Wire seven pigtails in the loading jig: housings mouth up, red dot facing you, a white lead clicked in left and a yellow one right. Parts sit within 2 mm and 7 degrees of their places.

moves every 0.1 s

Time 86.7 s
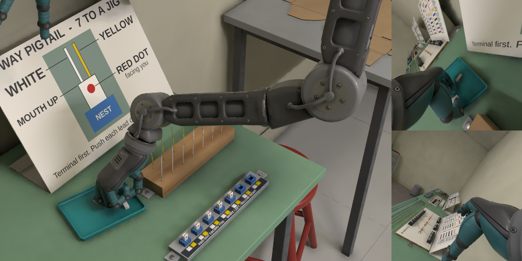C540 R418632475472591469439458433096t515488623i521606624m504606625r487607622e467654576 L456733469513599491586493550006t518468606i518437608m506457574r490460566e553653460

hold
Lt500498500i501505500
Li501505500
Lt500503500
Li500505500
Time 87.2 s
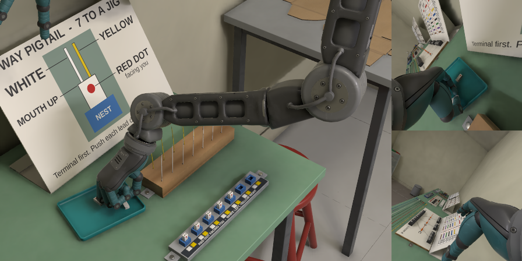C540 R418632475472591469439458433096t515488623i521606624m504606625r487607622e467654576 L456733469513599491586493550000t518465606i519444608m506457574r490460566e553653460

Lt500499499i500502499
Lt500495498i500503498m500500498r500500498
Lt501492497i501504496m500500497r500500497
hold
Li501506496m500500497r500500497
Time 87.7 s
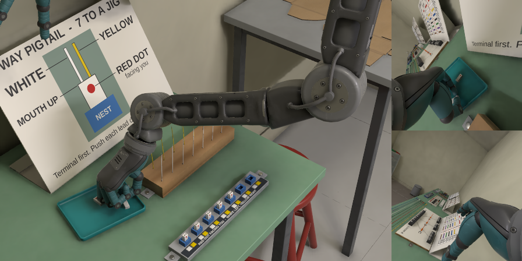C540 R418632475472591469439458433096t515488623i521606624m504606625r487607622e467654576 L456733469513599491586493550000t518466606i519446607m506456571r490460563e553653460

Li501506497m500500497r500500497
Lm500500497
Lm500500497r500500497
L500500499
L500496499501501501500t500493496m500500497r500499497
